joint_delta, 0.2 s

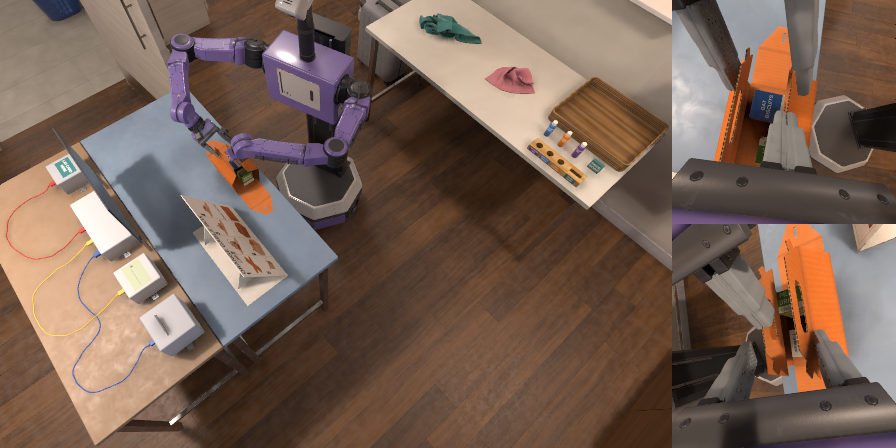R joints 106 63 76 106 104 84 -51, 469 -171 169, -11 57 -81, 87 -34 -36, 66. L joints 90 15 93 84 91 82 -71, 462 -115 159, -21 -52 -82, -93 37 0, 0. Torso joints 691. Base. Camera 1169 717 1574, -39 -20 -90, -48 88 1

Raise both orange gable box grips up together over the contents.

R519545492601412409565499 L498500501500500497500499
